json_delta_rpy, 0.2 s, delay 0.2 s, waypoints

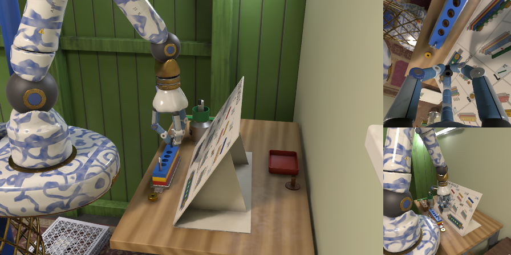R 351 161 161, 6 -1 -100, 100 2 6, 14, tips 0 -13 146, 13 8 146, -15 8 146. Base. Camera 572 -839 669, -15 89 -42, 99 17 0

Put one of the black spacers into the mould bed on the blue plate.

{"arm": {"position": {"x": -36.8, "y": 1.8, "z": -38.0}, "rotation": {"roll": 0.3, "pitch": -0.4, "yaw": 0.1}, "grip": 0.00, "thumb": {"thumb_x": 0.0, "thumb_y": 9.9, "thumb_z": -5.2}, "index": {"index_x": -12.7, "index_y": -7.6, "index_z": -7.1}, "middle": {"middle_x": 12.0, "middle_y": -6.9, "middle_z": -6.4}}, "base": {"forward": 0.1, "left": -0.7, "turn_left": 0.0}}
